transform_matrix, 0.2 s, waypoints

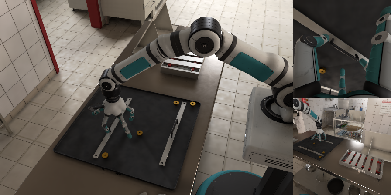R 706 112 37, 0 0 -100, -31 -95 0, 111, tips 0 -64 146, 113 -37 129, 37 52 147, -37 52 146, -112 -36 130. Base. Camera 273 784 933, 28 -67 -69, -94 -35 -4
matrix: 0.951 -0.308 -0.002 0.706 -0.308 -0.951 -0.001 0.112 -0.002 0.002 -1.000 0.037; gripper: 0.111; thumb: 0.000 -0.064 0.146; index: 0.113 -0.037 0.129; middle: 0.037 0.052 0.147; ring: -0.037 0.052 0.146; little: -0.112 -0.036 0.130
base: 0.000 0.000 0.000

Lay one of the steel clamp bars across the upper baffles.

matrix: 0.952 -0.305 0.003 0.706 -0.305 -0.952 0.000 0.112 0.002 -0.001 -1.000 0.031; gripper: 0.112; index: 0.113 -0.037 0.130; little: -0.114 -0.037 0.128
